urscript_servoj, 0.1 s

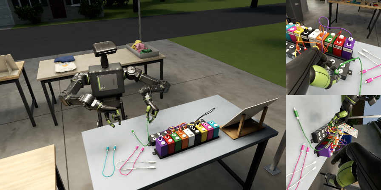R joints 90 18 -69 58 106 -60 -92, 660 5 217, 65 25 -72, -36 93 0, 13, tips 15 27 124, 15 66 125, 7 43 74, -10 40 66, -21 39 60. L joints 59 54 -52 116 34 -82 111, 567 241 132, 46 -42 -78, -67 -74 0, 1, tips 15 -36 125, 16 -59 126, 7 -44 64, -10 -42 57, -22 -41 52. Torso joints 363. Base. Camera 1611 -35 935, -85 19 -49, 24 97 -4
servoj([1.5628, 0.3113, -1.2007, 1.0180, 1.8583, -1.0419, -1.6007]) # right
rq_move(221) # right
set_thumb([0.015, 0.027, 0.124]) # right
set_index([0.015, 0.066, 0.125]) # right
set_middle([0.007, 0.043, 0.074]) # right
set_ring([-0.010, 0.040, 0.066]) # right
set_little([-0.021, 0.039, 0.060]) # right
servoj([1.0284, 0.9442, -0.9028, 2.0296, 0.5985, -1.4259, 1.9412]) # left
rq_move(253) # left
set_thumb([0.015, -0.036, 0.125]) # left
set_index([0.016, -0.059, 0.126]) # left
set_middle([0.007, -0.044, 0.064]) # left
set_ring([-0.010, -0.042, 0.057]) # left
set_little([-0.022, -0.041, 0.052]) # left
set_torso([0.363])
set_base([0.000, 0.000, 0.0000])

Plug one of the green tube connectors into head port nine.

set_index([0.014, 0.067, 0.126]) # right
set_middle([0.006, 0.043, 0.073]) # right
rq_move(255) # left
set_thumb([0.016, -0.044, 0.122]) # left
set_index([0.017, -0.050, 0.123]) # left
set_ring([-0.010, -0.043, 0.057]) # left
set_little([-0.021, -0.041, 0.051]) # left
